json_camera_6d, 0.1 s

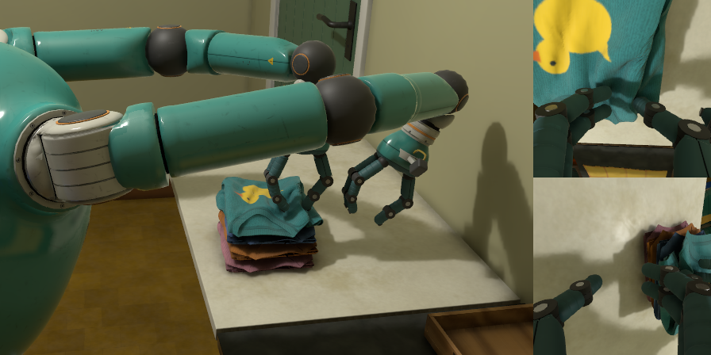R 171 54 1234, -51 82 25, -84 -41 -34, 43, tips 0 -31 145, 12 29 147, -12 29 147. L 48 39 1224, -11 95 30, 98 6 18, 23, tips 0 21 145, 12 -20 146, -12 -19 146. Base. Camera 1418, 6 -91 -41
{"right": {"position": [0.171, 0.054, 1.234], "rotation": [0.176, 0.387, -0.905, -0.844, -0.414, -0.341], "gripper": 0.043, "thumb": [0.000, -0.031, 0.145], "index": [0.012, 0.029, 0.147], "middle": [-0.012, 0.029, 0.147]}, "left": {"position": [0.048, 0.039, 1.224], "rotation": [-0.151, -0.319, 0.936, 0.982, 0.059, 0.178], "gripper": 0.023, "thumb": [0.000, 0.021, 0.145], "index": [0.012, -0.020, 0.146], "middle": [-0.012, -0.019, 0.146]}, "base": [0.000, 0.000, 0.000]}

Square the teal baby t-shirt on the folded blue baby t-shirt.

{"right": {"position": [0.171, 0.054, 1.234], "rotation": [0.176, 0.387, -0.905, -0.844, -0.414, -0.341], "gripper": 0.044, "thumb": [0.000, -0.031, 0.146], "index": [0.012, 0.029, 0.147], "middle": [-0.012, 0.029, 0.147]}, "left": {"position": [0.052, 0.039, 1.225], "rotation": [-0.149, -0.316, 0.937, 0.984, 0.043, 0.171], "gripper": 0.027, "thumb": [0.000, 0.023, 0.145], "index": [0.012, -0.022, 0.146], "middle": [-0.012, -0.021, 0.147]}, "base": [0.000, 0.000, 0.000]}
